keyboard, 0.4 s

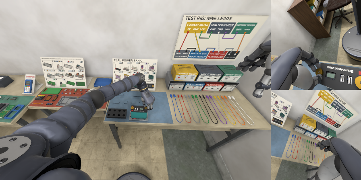R 316 180 223, 0 100 0, 34 0 94, 96, tips 15 -12 123, 21 106 124, 4 106 125, -13 107 122, -28 104 102. L 77 616 430, 0 100 1, -60 0 80, 13, tips 15 -33 123, 24 -62 124, 6 -60 124, -10 -41 60, -22 -40 55. Base. Camera 740, 0 71 70, 100 0 0

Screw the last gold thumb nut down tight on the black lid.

L> r1 w1 e1 thumb 0 5 1 index 0 -3 1 middle 0 -3 1
